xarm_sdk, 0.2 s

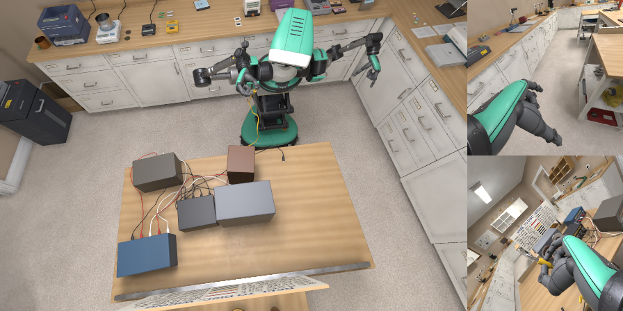R 487 -243 393, 80 58 -16, 58 -81 -1, 0, tips 17 35 106, 19 56 109, 6 45 63, -10 44 56, -22 42 51. L 259 449 139, 27 -41 -87, -83 -55 1, 72, tips 15 12 123, 15 -106 123, 6 -43 75, -10 -40 67, -21 -39 60. Base. Camera 1112 -365 1110, -43 0 -90, 10 99 -5
right.set_servo_cartesian([487.1, -243.5, 393.3, -175.3, -80.5, 30.9])
right.set_gripper_position(3)
right.move_thumb(17.3, 35.1, 106.1)
right.move_index(19.0, 56.2, 108.6)
right.move_middle(6.5, 44.8, 62.8)
right.move_ring(-10.4, 43.6, 55.9)
right.move_little(-22.0, 41.8, 50.8)
left.set_servo_cartesian([259.0, 448.7, 138.5, 179.6, -29.3, -56.1])
left.set_gripper_position(637)
left.move_thumb(15.4, 12.3, 123.0)
left.move_index(15.3, -105.8, 123.2)
left.move_middle(5.8, -43.4, 74.6)
left.move_ring(-10.0, -39.8, 66.8)
left.move_little(-21.2, -38.9, 59.9)
base.move(0.0, 0.0, 0.0)

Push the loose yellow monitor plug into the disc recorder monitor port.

right.set_servo_cartesian([486.6, -244.4, 393.5, -175.1, -80.5, 30.7])
right.set_gripper_position(0)
right.move_thumb(19.3, 50.2, 97.8)
right.move_index(21.5, 41.1, 99.1)
right.move_middle(6.5, 44.7, 62.9)
right.move_ring(-10.5, 43.7, 55.8)
right.move_little(-22.1, 41.7, 50.9)
left.set_servo_cartesian([258.7, 447.9, 139.0, 179.7, -29.3, -56.2])
left.set_gripper_position(639)
left.move_thumb(15.3, 12.2, 123.0)
left.move_index(15.3, -105.6, 123.2)
left.move_middle(5.7, -43.4, 74.5)
left.move_ring(-10.1, -39.9, 66.6)
left.move_little(-21.0, -38.9, 59.8)
base.move(-1.1, -55.1, 0.0)
